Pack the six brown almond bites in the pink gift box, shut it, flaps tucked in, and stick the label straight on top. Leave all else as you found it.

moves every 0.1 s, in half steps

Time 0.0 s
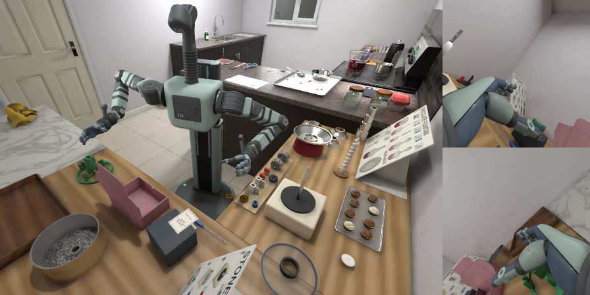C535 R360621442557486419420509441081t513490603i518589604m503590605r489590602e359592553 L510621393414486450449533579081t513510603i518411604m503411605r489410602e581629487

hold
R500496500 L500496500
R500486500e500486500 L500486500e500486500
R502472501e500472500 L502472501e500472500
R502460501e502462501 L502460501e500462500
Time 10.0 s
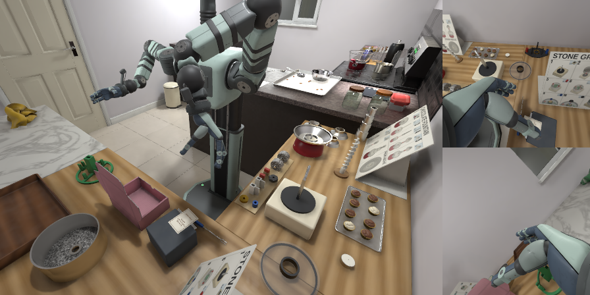C535 R372584467532486406406509466081t513490603i518589604m503590605r489590602e402556574 L488582352464577447409459503081t513510603i517411604m503414605r489411602e527502405

Li496500500m502544461r502551465
Lm501527463r502534454
Lm500509478
Lm501502492
hold
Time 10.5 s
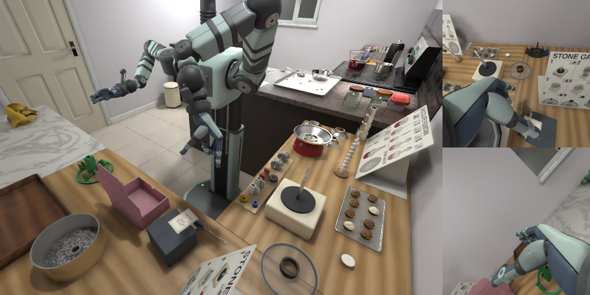C535 R372584467532486406406509466081t513490603i518589604m503590605r489590602e402556574 L488582352464577447409459503060t513511603i513412604m505463564r492466557e527502405

Rt501500500i500501500
Rt517510502i501506498m500503500r500501500 Lr500500499
Rt542535496i502514493m500511497r499507497
Rt550560481i504526483m500527491r498514494
Rt530576465i504524482m500533484r497525485
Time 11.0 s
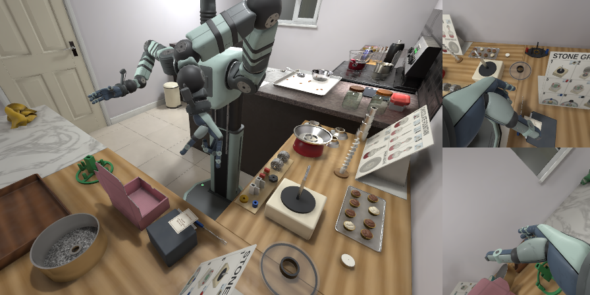C535 R372584467532486406406509466078t541507604i519598600m503596604r489594601e402556574 L488582352464577447409459503060t513511603i513412604m506464563r492466556e527502405

Rt497568462m500526484r497520488
Rt482543475i501507493r498516487
Rt483520489m501505494r499508492
Rt491507496i500503496r499505494
Rt495503499i500502497
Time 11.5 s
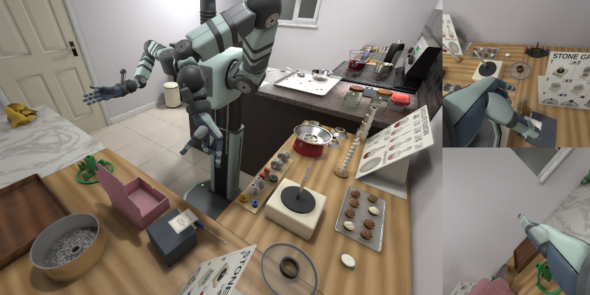C535 R372584467532486406406509466026t549586563i522619584m504628586r486620583e402556574 L488582352464577447409459503060t513511603i513412604m506464563r492466555e527502405

Ri500503496 Le483482525
Rt499501499i500503496 Le467468548
L502496501e458466556
Le456472557
Le451478556
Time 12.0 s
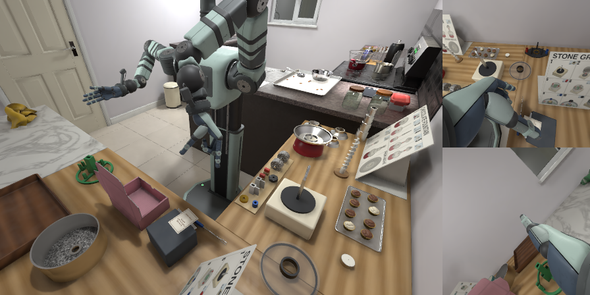C535 R372584467532486406406509466024t547587562i522619583m504628586r485621582e402556574 L488582353464577447409459503060t513511603i513412604m506464563r492466555e519496416

Le450484555
Le446490553
L503498499500502500500e445496552
Le441502549
L502498501e441508547
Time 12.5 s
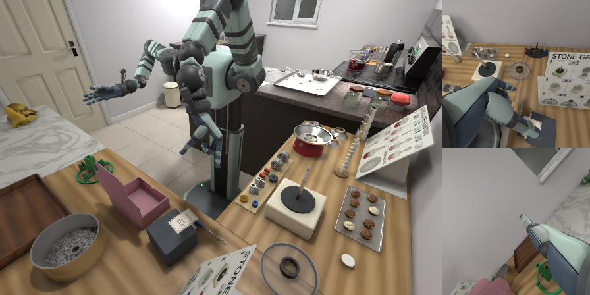C535 R372584467532486406406509467024t547587562i522619583m504628586r485621582e402556574 L488582352464577447409459503060t513511603i513412604m506464563r492466555e504493430

R505498496 L512500501500500500500t500497501i500503501e448510540
R508498488502498501500 L536502501498496499500t500494501i500507501e474506521
R512496479502496501500 L566502500499494497500t500491501i500510501e502498504
R515496471502496501500 L592504498502492494500t500489501i500510500
R515496464503494502500 L608506499502488494500t500489500i500507499
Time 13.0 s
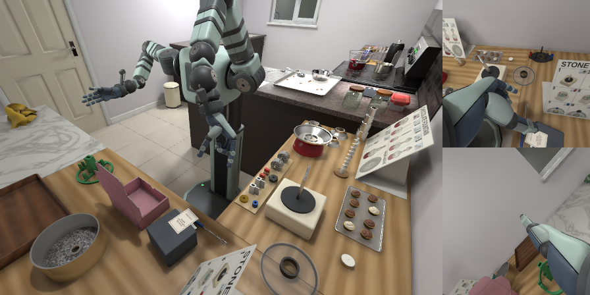C535 R374584463534487407407509465024t547587562i522619583m504628586r485621582e400557572 L501582352468578446408462499045t513502605i513424606m506464563r492466555e500494435

R517496458503492502500 L612508500500488493500t500490500i500506499
R518498454503492502500 L611508502501488491500t500490500i500507500m500500499r500500499
R519498452503492502500 L611508504501488491500t500501500i499500500r500501500
R518496449505492503500 L613508505500488493500t500499500i499500500r500500501
R521496449505492503500 L614510508500486493500i500499500r500500501
